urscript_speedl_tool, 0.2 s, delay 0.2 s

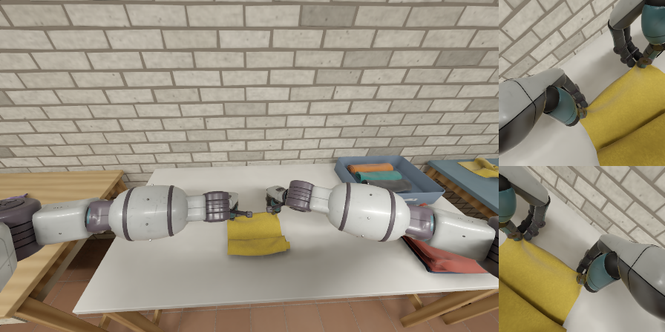R 104 629 492, -2 100 4, -25 -4 97, 0, tips 23 52 151, 30 72 154, 6 68 153. L -72 638 468, 1 100 4, -3 4 -100, 0, tips 22 -52 151, 31 -70 154, 6 -68 153. Base. Head 0 38. Camera 1503, 0 62 79, 100 0 0

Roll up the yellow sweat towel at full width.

speedl(in_tool([0.006, -0.052, -0.056, -0.17, -0.05, 0.03]), a=5) # right
rq_move(255) # right
set_thumb([0.000, 0.000, 0.000]) # right
set_index([0.000, 0.000, 0.000]) # right
set_middle([0.000, 0.000, 0.000]) # right
speedl(in_tool([0.008, 0.051, -0.052, 0.17, 0.00, 0.04]), a=5) # left
rq_move(255) # left
set_thumb([0.000, 0.000, 0.000]) # left
set_index([0.000, 0.000, 0.000]) # left
set_middle([0.000, 0.000, 0.000]) # left
set_base([0.000, 0.000, 0.00])
set_head([0.00, 0.00])
